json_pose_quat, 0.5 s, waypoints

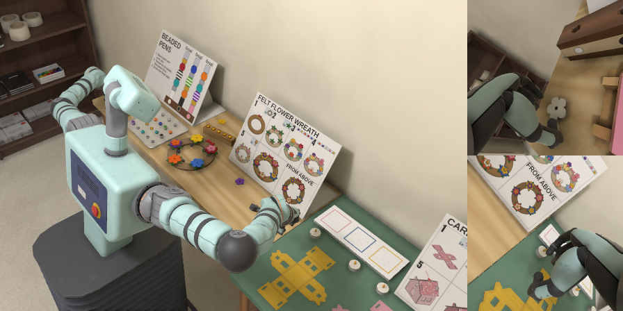R 423 -385 111, 1 0 -100, 99 10 1, 21, tips 13 16 91, 14 63 91, 5 37 62. L 397 788 14, 2 3 -100, -56 -83 -3, 25, tips 13 -13 90, 13 -65 91, 5 -37 63. Base. Camera -312 -992 1253, 48 57 -66, 77 -64 0
{"right": {"position": [0.423, -0.385, 0.111], "rotation": [0.003, 0.670, 0.742, 0.003], "gripper": 0.021, "thumb": [0.013, 0.016, 0.091], "index": [0.014, 0.063, 0.091], "middle": [0.005, 0.037, 0.062]}, "left": {"position": [0.397, 0.788, 0.014], "rotation": [0.016, -0.956, 0.292, -0.005], "gripper": 0.025, "thumb": [0.013, -0.013, 0.090], "index": [0.013, -0.065, 0.091], "middle": [0.005, -0.037, 0.063]}, "base": [0.000, 0.000, 0.000]}

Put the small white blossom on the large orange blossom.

{"right": {"rotation": [0.003, 0.669, 0.743, 0.001], "index": [0.014, 0.063, 0.092], "middle": [0.005, 0.037, 0.061]}, "left": {"position": [0.397, 0.788, -0.003], "rotation": [0.017, -0.955, 0.296, -0.006], "thumb": [0.013, -0.014, 0.090], "middle": [0.005, -0.036, 0.061]}}
